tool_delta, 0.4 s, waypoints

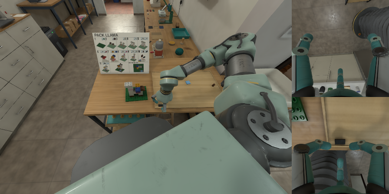R 104 554 311, 0 100 0, 89 0 -45, 49, tips 0 -33 134, 28 16 134, -28 16 133. L -520 269 -35, 0 100 0, 89 0 45, 142, tips 0 82 147, 71 -41 147, -71 -41 147. Base. Head -27 56. Camera 1435, 0 83 56, 100 0 0

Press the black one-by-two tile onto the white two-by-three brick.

R498500513500500500501t500501499i501500499m500500500 L500500500500500500500 B500500500
